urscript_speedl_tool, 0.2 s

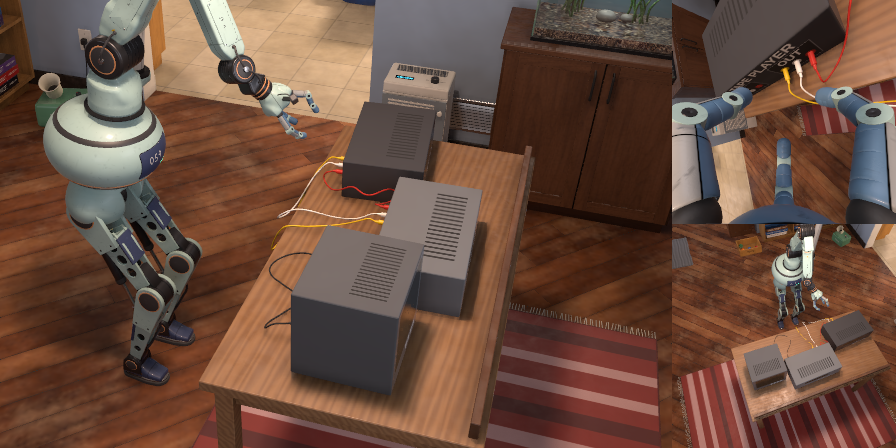R -52 1119 2027, 67 70 24, -66 71 -24, 73, tips 0 -45 146, 39 22 147, -39 22 147. Base. Camera 1307, 2 58 81, 100 -3 0

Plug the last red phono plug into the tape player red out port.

halt
